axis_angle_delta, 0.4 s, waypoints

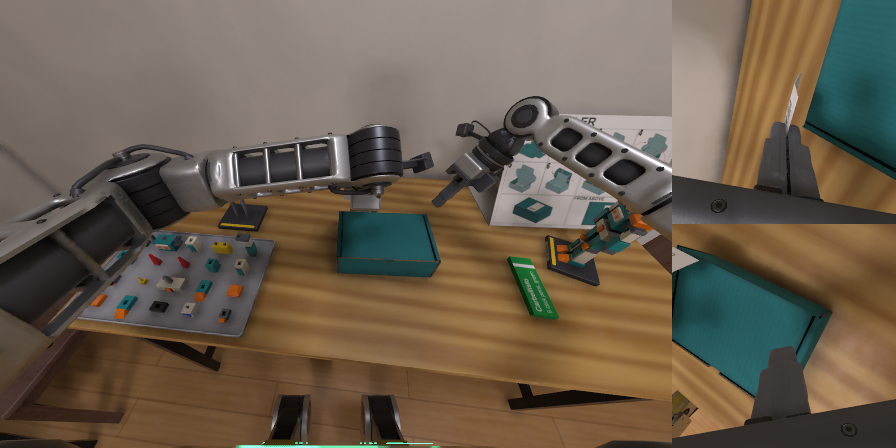R 507 -239 910, 3 42 -91, 53 -77 -34, 0. L 492 -53 961, 66 -4 -75, -75 4 -66, 0. Base. Head 0 48. Camera 119 0 1261, 67 0 -74, 0 -100 0

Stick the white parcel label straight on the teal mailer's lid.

right position: 0.0 0.0 0.0
left position: -2.5 -8.9 -1.5; rotation: 0.23 -0.41 0.88 0.7; gripper: 0.0
base: 0.0 0.0 0.0
